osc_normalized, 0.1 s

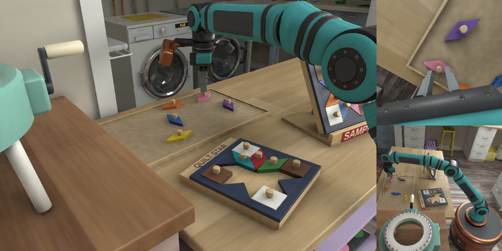R 1033 -16 54, 0 0 -100, -86 52 0, 29. Base. Camera 185 498 418, 78 -41 -46, -48 -88 -3

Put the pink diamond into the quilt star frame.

[0.002, -0.002, -0.037, 0.000, 0.000, 0.000, 0.48, 0.000, 0.000, 0.000]
